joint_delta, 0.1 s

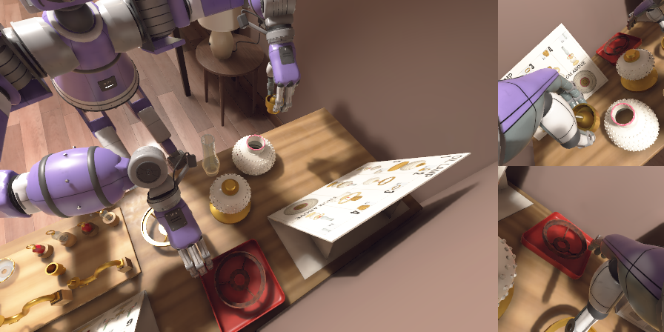R joints 122 29 -93 99 -130 81 -95, 606 -61 88, 2 0 -100, 98 -17 2, 96, tips 15 -34 109, 21 127 110, 4 127 111, -12 128 107. L joints 146 82 -92 117 93 -70 15, 481 305 233, 0 0 -100, -93 37 -1, 42, tips 15 -17 124, 24 -75 125, 7 -75 126, -11 -43 56. Torso joints 309. Camera 778 -81 672, -36 38 -85, 65 76 7

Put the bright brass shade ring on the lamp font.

R497545501652502623647500t500500500i500500499m500500500r500500500 L500500500500499499501485t502480496i499511498m500509498r500500500
